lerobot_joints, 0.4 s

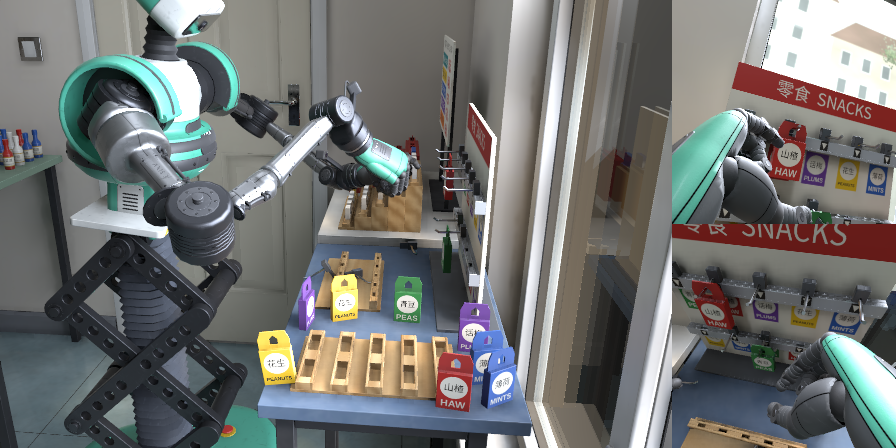R joints 61 42 -51 119 -129 74 -99, 497 -25 242, -3 55 -83, 99 -8 -9, 5, tips 15 33 125, 16 61 126, 7 44 74, -10 40 66, -22 39 59. L joints 30 67 -57 112 83 36 20, 526 156 212, 57 -79 -22, -66 -29 -69, 47, tips 15 -4 125, 15 -89 125, 6 -44 74, -10 -40 66, -22 -39 59. Torso joints 255. Base. Camera 528 -1213 583, -11 94 -33, 99 11 0
{"right_j1.pos": 60.5, "right_j2.pos": 42.3, "right_j3.pos": -51.3, "right_j4.pos": 119.4, "right_j5.pos": -129.1, "right_j6.pos": 74.1, "right_j7.pos": -99.2, "right_grip.pos": 5, "right_thumb_x.pos": 14.5, "right_thumb_y.pos": 32.8, "right_thumb_z.pos": 124.7, "right_index_x.pos": 15.6, "right_index_y.pos": 61.4, "right_index_z.pos": 125.5, "right_middle_x.pos": 6.5, "right_middle_y.pos": 43.5, "right_middle_z.pos": 74.1, "right_ring_x.pos": -9.6, "right_ring_y.pos": 40.2, "right_ring_z.pos": 65.6, "right_little_x.pos": -21.5, "right_little_y.pos": 39.1, "right_little_z.pos": 59.3, "left_j1.pos": 30.2, "left_j2.pos": 67.0, "left_j3.pos": -56.8, "left_j4.pos": 112.4, "left_j5.pos": 83.4, "left_j6.pos": 35.6, "left_j7.pos": 19.7, "left_grip.pos": 49, "left_thumb_x.pos": 14.6, "left_thumb_y.pos": -4.4, "left_thumb_z.pos": 124.6, "left_index_x.pos": 14.8, "left_index_y.pos": -89.4, "left_index_z.pos": 125.5, "left_middle_x.pos": 6.4, "left_middle_y.pos": -43.8, "left_middle_z.pos": 73.8, "left_ring_x.pos": -10.1, "left_ring_y.pos": -40.2, "left_ring_z.pos": 65.9, "left_little_x.pos": -21.8, "left_little_y.pos": -39.4, "left_little_z.pos": 59.3, "t1.pos": 255.0, "forward.pos": 0.0, "left.pos": 0.0, "turn_left.pos": 0.0}

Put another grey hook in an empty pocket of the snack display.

{"right_j1.pos": 60.5, "right_j2.pos": 42.2, "right_j3.pos": -51.3, "right_j4.pos": 119.5, "right_j5.pos": -129.2, "right_j6.pos": 74.1, "right_j7.pos": -99.1, "right_grip.pos": 5, "right_thumb_x.pos": 14.5, "right_thumb_y.pos": 32.6, "right_thumb_z.pos": 124.7, "right_index_x.pos": 15.2, "right_index_y.pos": 62.1, "right_index_z.pos": 125.6, "right_middle_x.pos": 6.5, "right_middle_y.pos": 43.7, "right_middle_z.pos": 73.7, "right_ring_x.pos": -9.6, "right_ring_y.pos": 40.0, "right_ring_z.pos": 65.5, "right_little_x.pos": -21.4, "right_little_y.pos": 39.2, "right_little_z.pos": 59.3, "left_j1.pos": 39.9, "left_j2.pos": 79.1, "left_j3.pos": -59.4, "left_j4.pos": 117.1, "left_j5.pos": 67.0, "left_j6.pos": 12.7, "left_j7.pos": 34.3, "left_grip.pos": 49, "left_thumb_x.pos": 14.6, "left_thumb_y.pos": -4.7, "left_thumb_z.pos": 124.6, "left_index_x.pos": 14.8, "left_index_y.pos": -89.5, "left_index_z.pos": 125.5, "left_middle_x.pos": 5.7, "left_middle_y.pos": -44.0, "left_middle_z.pos": 74.2, "left_ring_x.pos": -10.1, "left_ring_y.pos": -40.2, "left_ring_z.pos": 65.6, "left_little_x.pos": -21.8, "left_little_y.pos": -39.6, "left_little_z.pos": 59.3, "t1.pos": 255.0, "forward.pos": 0.1, "left.pos": 0.0, "turn_left.pos": 0.0}
